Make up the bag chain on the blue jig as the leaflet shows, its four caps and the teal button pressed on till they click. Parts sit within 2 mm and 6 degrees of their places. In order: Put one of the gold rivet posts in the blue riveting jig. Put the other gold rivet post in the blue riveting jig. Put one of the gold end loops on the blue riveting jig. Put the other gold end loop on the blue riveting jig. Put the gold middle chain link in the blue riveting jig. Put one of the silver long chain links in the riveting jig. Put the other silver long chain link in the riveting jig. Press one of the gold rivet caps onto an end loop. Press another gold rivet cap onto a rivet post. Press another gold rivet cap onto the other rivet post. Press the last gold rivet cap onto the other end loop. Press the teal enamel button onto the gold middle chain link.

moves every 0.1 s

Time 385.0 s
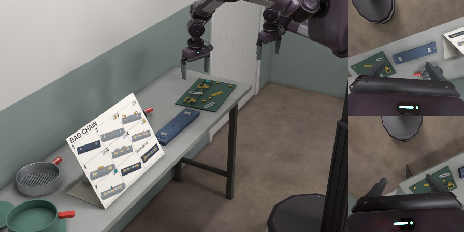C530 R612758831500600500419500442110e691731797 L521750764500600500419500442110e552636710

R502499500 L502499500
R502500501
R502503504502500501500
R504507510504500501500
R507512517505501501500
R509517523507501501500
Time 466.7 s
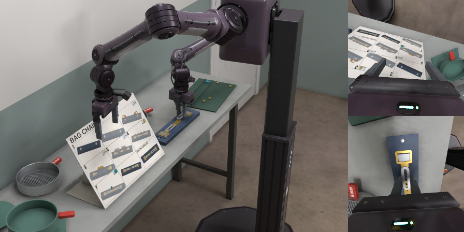C530 R505809778500600500586500449021e564717820 L437750650501600500463500407110e492636622

hold
hold
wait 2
R502500502
hold
hold
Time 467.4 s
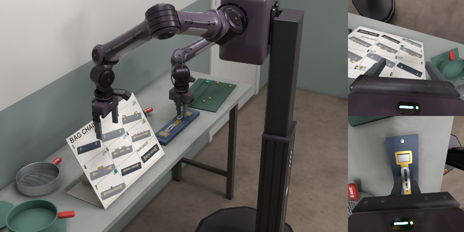C530 R505809778500600500586500449021e565717821 L437750650501600500463500407110e492636622

hold
R501500500
R501502500
R501504501
R501504501
R501504500
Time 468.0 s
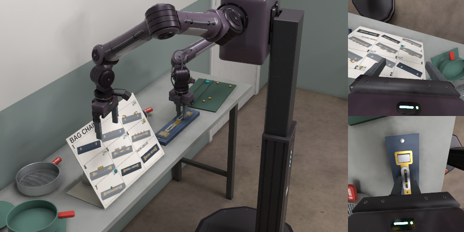C530 R505811778500600500586500449021e564717820 L437750650501600500463500407110e492636622

R501505500
R501504501
R501502501
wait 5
R501500500500500500510
R501500500500500500508
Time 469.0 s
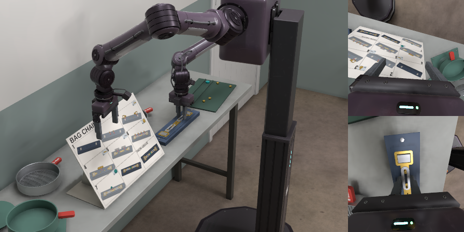C530 R505813778500600500586500449021e564717820 L437750650501600500463500407110e492636622

hold
hold
hold
hold
R502497501
R502493501
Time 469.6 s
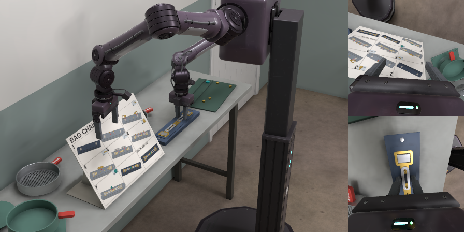C530 R505812778500600500586500449029e564717820 L437750650501600500463500407110e492636622

R503490503
R505488507
R509489514500500500497
R515492522e512489517
R521495530
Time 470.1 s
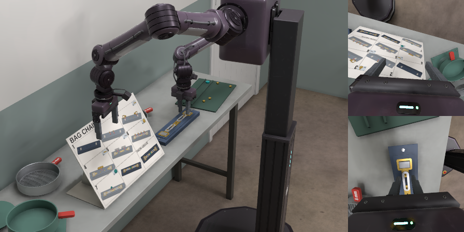C530 R508807782500600500586500449029e569714825 L437750650501600500463500407110e492636622

R524498537
R527500540
R527499541
R527499540
R526500540
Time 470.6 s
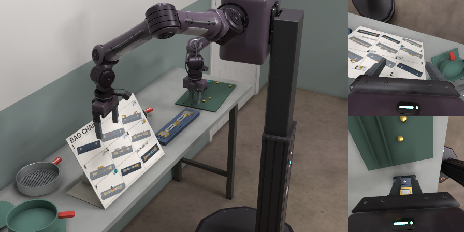C530 R523806805500600500586500449026e584704837 L437750650501600500463500407110e492636622

R527500541
R527500541
R525500538
R523500534
R519500527
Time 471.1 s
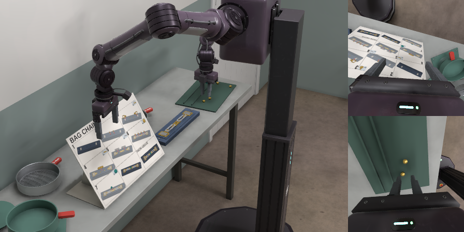C530 R537807826500600500586500449026e596692843 L437750650501600500463500407110e492636622

R514503520
R509505513
R506507508
R504507504
R503505502
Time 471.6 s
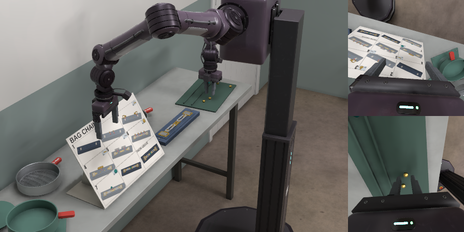C530 R542810833500600500586500449026e598691843 L437750650501600500463500407110e492636622

R501503500
hold
hold
hold
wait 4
R500503499
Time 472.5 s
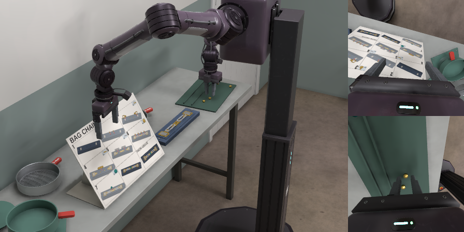C530 R542811833500600500586500449026e598691843 L437750650501600500463500407110e492636622

R500507499
R501510500
R502510500
R501508500
R500505500
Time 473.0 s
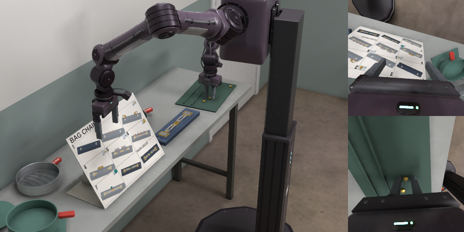C530 R542816833500600500586499449026e596694842 L437750650501600500463500407110e492636622

R501502500
hold
hold
R501499500500500500474
hold
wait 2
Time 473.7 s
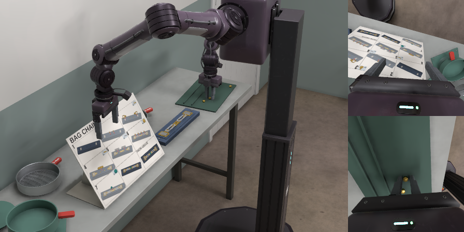C530 R542816833500600500586499449021e596695841 L437750650501600500463500407110e492636622

hold
R501500500
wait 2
R501493500
R500485499
R497481496
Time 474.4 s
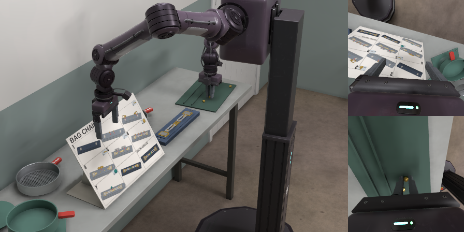C530 R542813833500600500586500449013e597693842 L437750650501600500463500407110e492636622

R494480489
R489484479
R483489470
R477494462e480517494
R473498456e474522490
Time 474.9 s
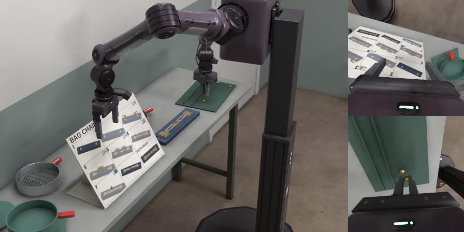C530 R535806822500600500586500449013e593695842 L437750650500600500463500407110e492636622

R472500453
R473500453
R473500454
R472499454
R473499454
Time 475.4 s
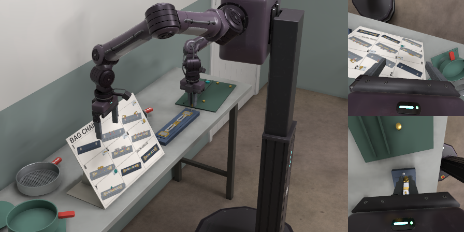C530 R517806794500600500586499449013e577709832 L437750650501600500463500407110e492636622

R473499454
R473500454
R473499454
R473499454
R473499456
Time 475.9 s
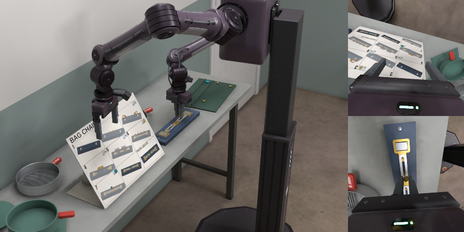C530 R501806769501600500586499449013e558718815 L437750650501600500463500407110e492636622

R476499460
R480499465
R485501473
R489502482
R494503489
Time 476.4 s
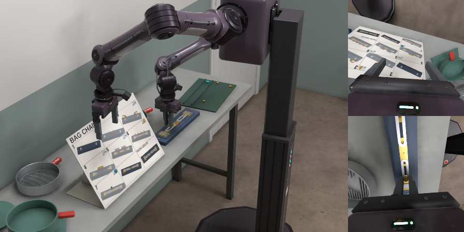C530 R490807752501600500586499449013e546719800 L437750649501600500463500407110e492636622

R497504494
R499503497
R501502500
hold
hold
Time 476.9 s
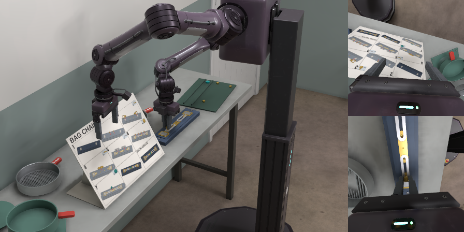C530 R489808750500600500586500449013e545719798 L437750650501600500463500407110e492636622

hold
R501500500
hold
R501500501
R501501501
R501502501
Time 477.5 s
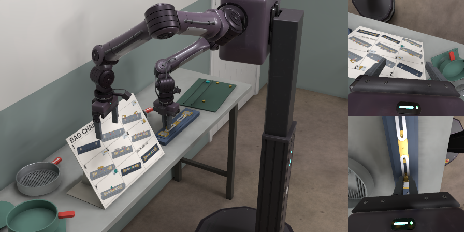C530 R488809750500600500586500449013e545719798 L437750650501600500463500407110e492636622

R501502500
R501503500
R501504500
R502505500
R502505500
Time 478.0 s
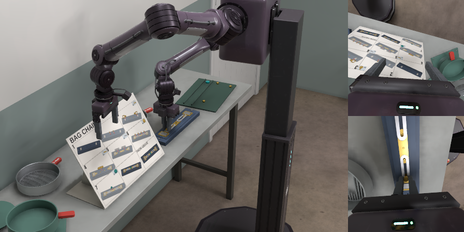C530 R488811750500600500586500449013e545719797 L437750650501600500463500407110e492636622

R502505501
R502506500
hold
hold
hold
